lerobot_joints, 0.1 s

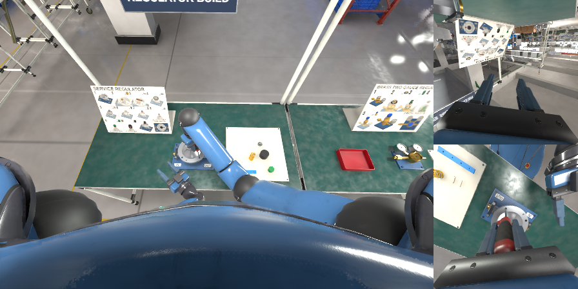R joints -42 22 88 0 -111 0, 439 105 233, 0 -1 -100, -67 74 0, 30. L joints -46 -20 83 -89 -96 105, 346 257 176, 65 76 3, -75 63 22, 49. Torso joints 845. Base. Camera 92 1 942, 45 1 -89, 2 -100 0
{"right_j1.pos": -41.8, "right_j2.pos": 22.5, "right_j3.pos": 88.0, "right_j4.pos": -0.2, "right_j5.pos": -110.8, "right_j6.pos": -0.1, "right_grip.pos": 32, "left_j1.pos": -46.4, "left_j2.pos": -19.8, "left_j3.pos": 82.6, "left_j4.pos": -88.8, "left_j5.pos": -96.3, "left_j6.pos": 104.7, "left_grip.pos": 52, "t1.pos": 845.0, "forward.pos": 0.0, "left.pos": 0.0, "turn_left.pos": 0.0}

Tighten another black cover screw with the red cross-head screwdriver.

{"right_j1.pos": -41.5, "right_j2.pos": 22.2, "right_j3.pos": 88.1, "right_j4.pos": 0.3, "right_j5.pos": -110.3, "right_j6.pos": 27.1, "right_grip.pos": 1, "left_j1.pos": -46.3, "left_j2.pos": -19.8, "left_j3.pos": 82.6, "left_j4.pos": -88.8, "left_j5.pos": -96.2, "left_j6.pos": 104.6, "left_grip.pos": 52, "t1.pos": 844.8, "forward.pos": 0.0, "left.pos": 0.0, "turn_left.pos": 0.0}
